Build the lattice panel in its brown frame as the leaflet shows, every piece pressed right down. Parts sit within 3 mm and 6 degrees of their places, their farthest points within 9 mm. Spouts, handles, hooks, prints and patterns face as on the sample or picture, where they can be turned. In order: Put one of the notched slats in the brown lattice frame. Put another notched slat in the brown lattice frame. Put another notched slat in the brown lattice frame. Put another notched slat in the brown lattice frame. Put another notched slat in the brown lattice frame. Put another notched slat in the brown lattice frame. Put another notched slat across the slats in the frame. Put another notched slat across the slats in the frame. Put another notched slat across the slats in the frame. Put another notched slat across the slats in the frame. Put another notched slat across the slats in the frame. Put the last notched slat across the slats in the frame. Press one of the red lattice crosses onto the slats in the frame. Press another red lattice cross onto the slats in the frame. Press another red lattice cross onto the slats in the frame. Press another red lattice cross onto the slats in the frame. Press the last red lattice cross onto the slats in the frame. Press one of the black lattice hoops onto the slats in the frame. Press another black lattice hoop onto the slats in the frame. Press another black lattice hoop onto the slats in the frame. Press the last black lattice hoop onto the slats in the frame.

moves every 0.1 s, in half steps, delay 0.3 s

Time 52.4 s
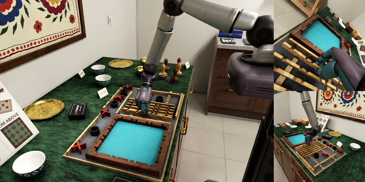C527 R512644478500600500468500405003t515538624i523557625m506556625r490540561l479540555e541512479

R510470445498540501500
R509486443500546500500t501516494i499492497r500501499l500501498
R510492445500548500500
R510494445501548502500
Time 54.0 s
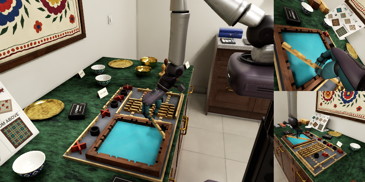C527 R517630445500600500405500468003t515538624i523556625m506556625r490542556l478542551e543491463

R510500447502550499500
R510504447502548499500
R510508447501546502500
R510520447501542502500
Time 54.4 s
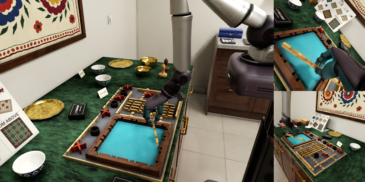C527 R518631436500600501400500495003t515538624i523556625m506556625r490542556l478542551e539492446

R511528449500534500500
R510534462502524499500t501515495m500491495r500501499
R507530478
R505522492
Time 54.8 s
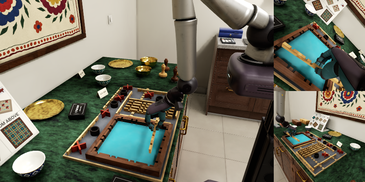C527 R519632428500600502402500519003t515538624i523556625m506556625r490542556l478542551e538494429

hold
hold
hold
Rl501499503
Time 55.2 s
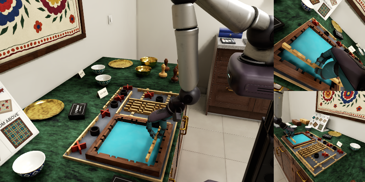C527 R520637422501600503405500532003t515538624i523556625m507555625r490543556l478542551e536499422

hold
hold
Rl501499502
hold
Rl501499502
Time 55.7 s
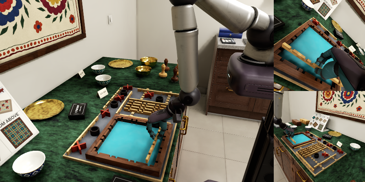C527 R520638422501600503405500532003t515538624i523556625m507555625r490543556l478541553e536500422

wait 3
R502504499499494503500
R504508499497490503500
R504512499
R504510500499494503500
R502508499
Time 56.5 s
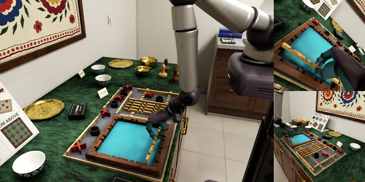C527 R520638422501600503405500532003t515538624i523556625m507555625r490543556l479539555e536500422

R501506497
R501508497
R502508499
R503508501498502501500
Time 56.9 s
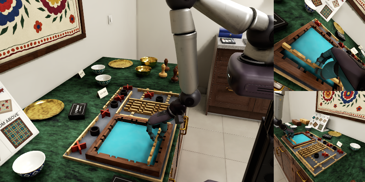C527 R520640421499600502404499528003t515538624i523556625m507555625r490543556l479539555e535503423

R503506503
R503508503496500501500
R503508503
hold
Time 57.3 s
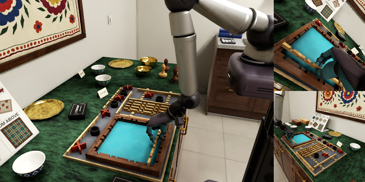C527 R520641421499600502404498527003t515538624i523556625m507555625r490543556l479539555e534504422

R503504501498500501500
hold
hold
hold
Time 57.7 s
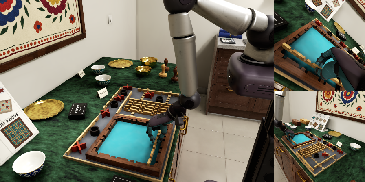C527 R520642421498600500404498527003t515538624i523556625m507555624r490543556l479539555e533505424

R503500501t500508498i499496499m500496498l500499501
R503498501t501500500i500499500m500499500l500500501
R504496500t500498500i500502500m500502500l500501500
R504490500t500497500i500504500m500504500l500501499
R504474500
R504460500499500498500t500498500
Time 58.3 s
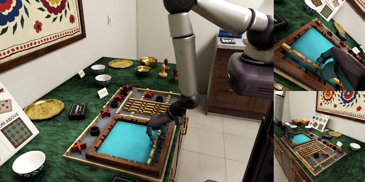C527 R520642421498600499404498528004t515537625i523556625m507555624r490543556l478539556e533505424

R510462498498502490500t500498500m500501500r500499502l501500501
R516476498495504481500m499501501r500498506l501500502
R518494497495506474500i500501500m499501501r500498505
R516506498491508471500m499501501r500500505l500500502
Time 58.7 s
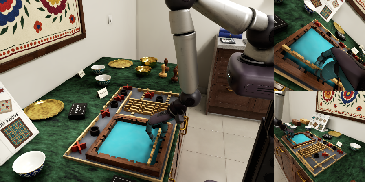C527 R520639421498600499404498528011t515534625i523560625m507559624r490543555l478540555e535502424

R510518498494506479500m500501500r500499504l500500502
R506526500r500499505
R504532500r500499503l501500502
R504534500r500500502
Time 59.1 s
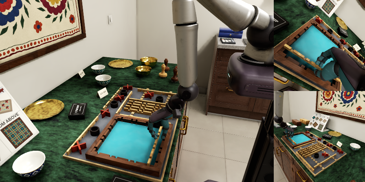C527 R523637420511599496405511530013t515532625i523561625m506560625r490541561l478540557e537495425

R503538503i501504502
R507542502i502507503m500505503
R511542500i502510504m501508504
Ri502510504m500507504
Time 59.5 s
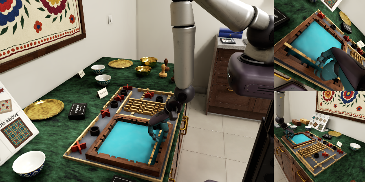C527 R523640420515599495407516532009t515532625i523556623m506557623r490540565l479539559e536498426

Ri502511503m501507504
Ri502511503m500507504
Ri502513503m501508504
Ri503513503
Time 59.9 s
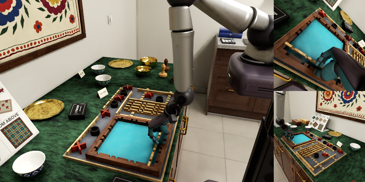C527 R524643420516599494407517532009t515533624i523556624m506558624r490540566l479539560e535501426

Ri503514503m501509504
Ri503515503m501510504
R504504505i503516503m500510505
R502472510t499499500i503517503m500510505
R496454536500494500500m500510505
R487448575501484502500i502513502
R487462603501472504500i499494499m500497498
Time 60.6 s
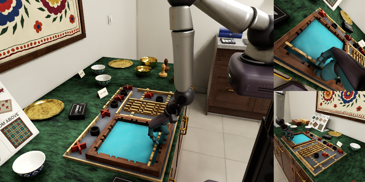C527 R524643420516599495407517532010t515533624i523558624m506559624r490540566l479539560e535501426

R487480616500462504500i498489498m500493497
R488492611500454506500i498489498m500493497
R489498602500450506500
R491498591500450506500t501500500
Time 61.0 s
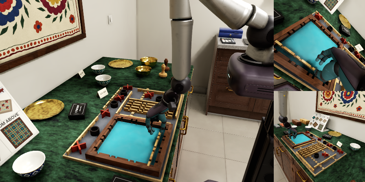C527 R522636432515599497404516522021t515532624i525570627m506567628r490540566l479539560e537494436

R491498580498450505500
R491498574498450505500i500499500
R493500569498450505500
R494500564498450507500
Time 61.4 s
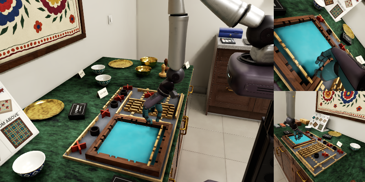C527 R519636449513599501401513494014t515532624i524562625m506562626r490540566l479539560e541493460

R496500557498450507500e599538653
R496500553498452505500e625560665
R498500546498454505500
R495500544498458505500e690640673
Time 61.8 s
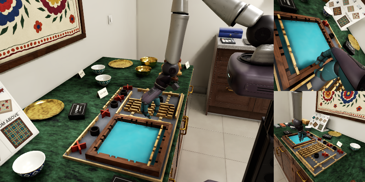C527 R518636459510599503405510469014t515532624i524561625m506562626r490540566l479539560e551495483

R492496548498458507500e698674644
R493494550498456505500e678678600
R494494547496452506500
R496496540495450504500
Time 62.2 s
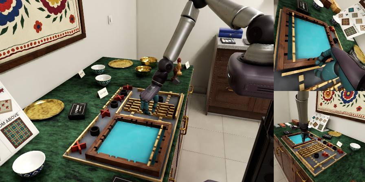C527 R517636467507600504419507442014t515532624i524561625m506562626r490540566l479539560e574509510

R496500536493450505500
R496504536495450504500
R496512540495450504500
R495516544496454501500
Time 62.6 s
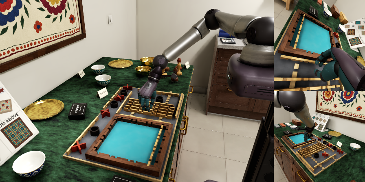C527 R515636476503600503437504422014t515532624i524561625m506562626r490540566l479539560e599535523

R496524536496466501500
R498524524498478501500
R502520510
hold
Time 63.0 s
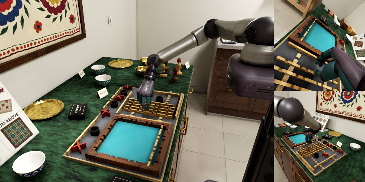C527 R514638483500600500461500408014t515532624i524561625m506562626r490540566l479539560e600547523

hold
hold
hold
hold
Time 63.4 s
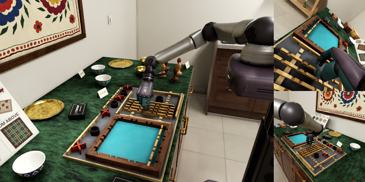C527 R514641485500600500468500405014t515532624i524561625m506562626r490540566l479539560e598551522

hold
R499498498
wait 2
R499516496500498500500
R498532494
R498540494
R499536498
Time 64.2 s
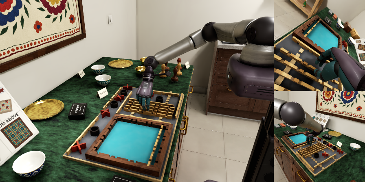C527 R514641485500600500467500405014t515532624i524561625m506562626r490540566l479539560e598551522

R501522497
hold
R502502499
hold
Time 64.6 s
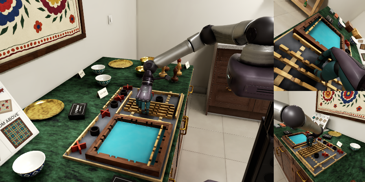C527 R513647484500600500468500405014t515532624i524561625m506562626r490540566l479539560e596554521

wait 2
Rt500504500i500495500m500494500
hold
Rt500504500i500495500m500494500
Rt500504500i500495500m500494500
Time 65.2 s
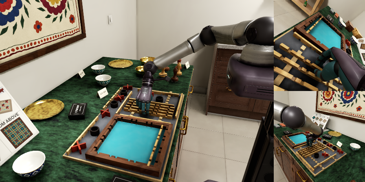C527 R513648484500600500468500405014t515532624i524561625m506561626r490540566l479539560e596555521

Rt500499500i500495500m500499499
Rt500503499i499498499m500498498
Rt501511496i498497498m499495497r500500498l500500498
Rt501518494i498495497m499493497r500500497
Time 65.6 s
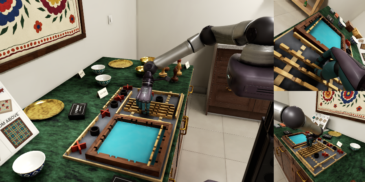C527 R513648484500600500468500405006t515535625i524556626m507556626r490540566l479539560e596555521

R501492497t502519493i498493497m499492497l501500497
R501478497t502517494r500500497
R501458497r500500497l501501498
R502436499i499492497m500491496l500500498e510466509
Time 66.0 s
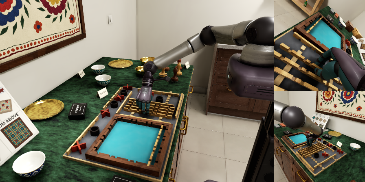C527 R513648484500600500468500405003t515537624i523555625m506555625r490540564l479540558e596555521

R500426489500506500500r500500497l500500498
R498426473500514500500
R496440455500526500500t501516494m499492496r500501497l500501498
R496460444500536500500
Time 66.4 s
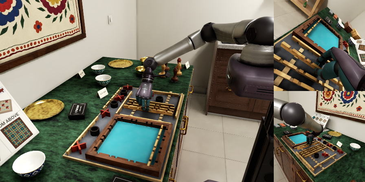C527 R513641484500600500468500405003t515537624i524555625m507555626r490540561l479540555e597551522

R497478439501544502500
R497490439501546502500r500501498l500501498
R497494439501548502500e477440496
R495498440500548500500e450416486
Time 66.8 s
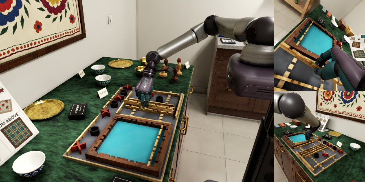C527 R512631477500600500454500411003t515537624i524555625m507555626r490541558l478541553e599543523

R496500442500546500500r499502499e418388469
R497500441500542500500e373350434
R500500442498540501500e332328381
R499496445499542503500e315334334
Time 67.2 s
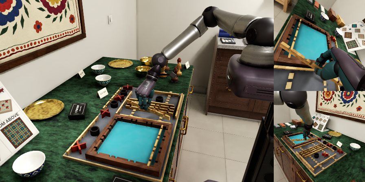C527 R511631467500600501431501427003t515537624i524555625m507555626r490542556l478542551e595532523

R494490449499544503500e331368315
R491492452501546504500e364412322
R491494452503548503500e393448339
R494496449503548501500e415468352
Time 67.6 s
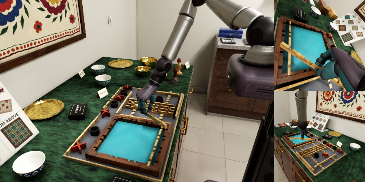C527 R512631457501600500416500445003t515537624i524555625m507555626r490543556l478542551e570506507

R495498446504548500500e429478356
R497500446503548501500e442486360
R496500444503548501500e453492368
R496500444502548499500
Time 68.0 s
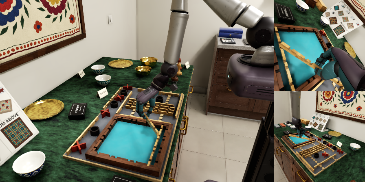C527 R510631449500600500404500471003t515537624i524555625m507555626r490543556l478542551e550494479

R496500444502548499500
R498504443502548499500
R498508443502548499500
R498520443502542499500
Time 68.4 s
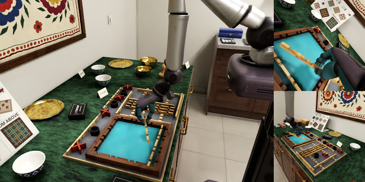C527 R509631441500600501400500495003t515537624i524555625m507555626r490543556l478542551e541492457

R497530446500536500500
R498534460500524500500
R500532477
R502522493
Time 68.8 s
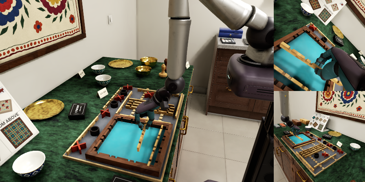C527 R508633430501600502403500524003t515537624i524555625m507555626r490543556l478542551e538493437

R504512499
hold
hold
hold
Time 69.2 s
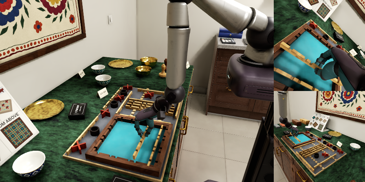C527 R507638426501600502405500532003t515537624i524555625m507555626r490543556l478542551e536499430

hold
hold
R503498503
hold
hold
R503498503
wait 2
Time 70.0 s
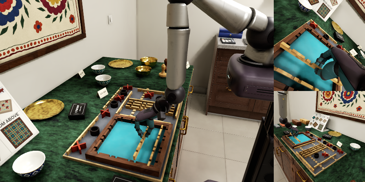C527 R507638426501600502405500532003t515537624i524555625m507555626r490543556l478542551e536499429

hold
Rm499491495l501499503
hold
hold
Rl501499502
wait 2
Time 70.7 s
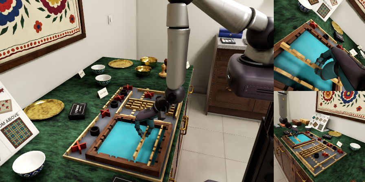C527 R507638426501600502405500532003t515537624i524555625m507554625r490543556l478541553e536499430

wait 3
R501504504505498507500
R501508504509496512500
R501510504
R503508501505498507500
R502508499
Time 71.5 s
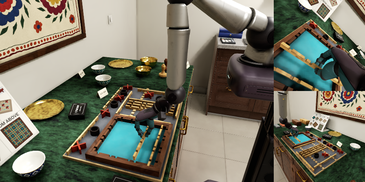C527 R507639426499600503405498531003t515537624i524555625m507554625r490543556l479540555e535500430

R502508499
R502506499
R500506500
R503506501498500501500
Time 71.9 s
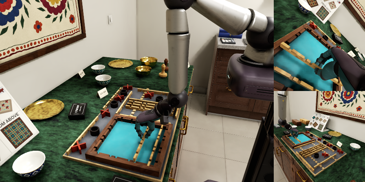C527 R507640426495600506405494530003t515537624i524555625m507554625r490543556l479540555e534503428

R503508501496500501500
R503508503
R503508503496500501500
hold
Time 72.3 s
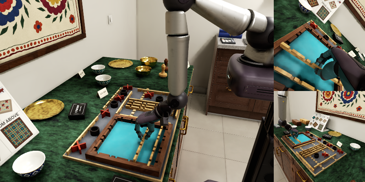C527 R507642426495600506405494530003t515537624i524555625m507554625r490543556l479540555e534505427

hold
hold
R503500501502500499500
R503494501504500499500
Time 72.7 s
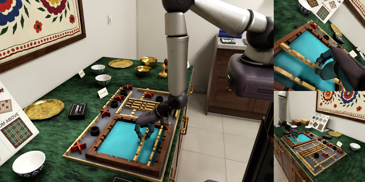C527 R507642426494600504405493530003t515537624i524555625m507554625r490543556l479540555e533506429

hold
hold
R503496501
hold
hold
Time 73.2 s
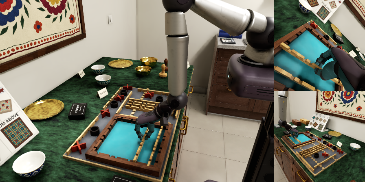C527 R507642426495600505405494530003t516537624i524555625m507554625r490543556l479540555e533505428

R503498501t500508498i499496499m499495498l500499501
Rt501500500i500499500m500499500l500500501
R503496501t500498500i500502500m500502500l500501500
R503490501t500496500i500504500m500504500l500501500
R506476500
R510464498l501500500
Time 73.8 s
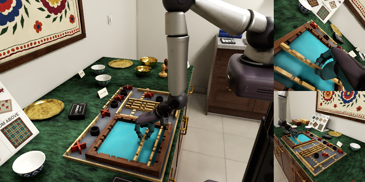C527 R507642426495600506405494530005t516535624i524555626m507555626r490543556l478539555e533505428

R519472495494502496500t500501500i500502500m500503500r500499502l501500501
R525490493488504490500t500501500i500502500r501497504l501500502
R521512494m499502500r500498507
R514526497r500499504l500500502
